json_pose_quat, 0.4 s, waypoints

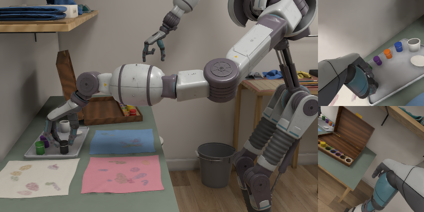R 519 -528 209, -1 0 -100, 100 9 -1, 62, tips 21 2 153, 21 114 155, 8 55 93. L 932 349 53, 0 0 -100, -100 8 0, 23, tips 21 -35 153, 29 -78 154, 5 -79 154. Base. Camera 712 1601 553, -10 -95 -29, -99 11 0
{"right": {"position": [0.519, -0.528, 0.209], "rotation": [0.003, -0.676, -0.737, 0.002], "gripper": 0.062, "thumb": [0.021, 0.002, 0.153], "index": [0.021, 0.114, 0.155], "middle": [0.008, 0.055, 0.093]}, "left": {"position": [0.932, 0.349, 0.053], "rotation": [0.001, -0.676, 0.736, 0.001], "gripper": 0.023, "thumb": [0.021, -0.035, 0.153], "index": [0.029, -0.078, 0.154], "middle": [0.005, -0.079, 0.154]}, "base": [0.000, 0.000, 0.000]}

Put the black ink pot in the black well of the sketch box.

{"right": {"thumb": [0.021, 0.001, 0.153]}, "left": {"position": [0.927, 0.342, 0.107], "gripper": 0.009, "thumb": [0.022, -0.044, 0.151], "index": [0.029, -0.072, 0.153], "middle": [0.006, -0.076, 0.153]}}
